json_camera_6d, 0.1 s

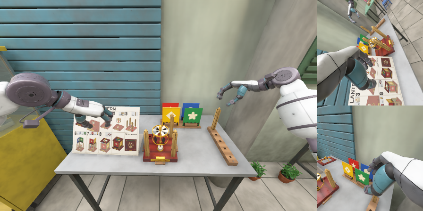R 402 -35 643, -52 73 44, -23 -62 75, 52, tips 21 22 153, 34 94 154, 9 94 154. L -287 87 503, -14 63 77, -93 17 -32, 50, tips 21 -23 153, 34 -93 155, 9 -94 155. Base. Head 0 29. Camera 588, 0 -88 -48
{"right": {"position": [0.402, -0.035, 0.643], "rotation": [-0.823, -0.288, -0.489, -0.232, -0.616, 0.753], "gripper": 0.052, "thumb": [0.021, 0.022, 0.153], "index": [0.034, 0.094, 0.154], "middle": [0.009, 0.094, 0.154]}, "left": {"position": [-0.287, 0.087, 0.503], "rotation": [0.331, 0.760, -0.559, -0.933, 0.174, -0.315], "gripper": 0.050, "thumb": [0.021, -0.023, 0.153], "index": [0.034, -0.093, 0.155], "middle": [0.009, -0.094, 0.155]}, "base": [0.000, 0.000, 0.000], "head": [0.001, 0.498]}

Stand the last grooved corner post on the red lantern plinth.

{"right": {"position": [0.428, -0.027, 0.680], "rotation": [-0.800, -0.431, -0.417, -0.117, -0.569, 0.814], "gripper": 0.052, "thumb": [0.022, 0.021, 0.153], "index": [0.034, 0.094, 0.154], "middle": [0.009, 0.094, 0.155]}, "left": {"position": [-0.287, 0.087, 0.503], "rotation": [0.331, 0.760, -0.560, -0.933, 0.175, -0.315], "gripper": 0.051, "thumb": [0.022, -0.022, 0.154], "index": [0.034, -0.093, 0.155], "middle": [0.009, -0.094, 0.155]}, "base": [0.000, 0.000, 0.000], "head": [0.001, 0.499]}
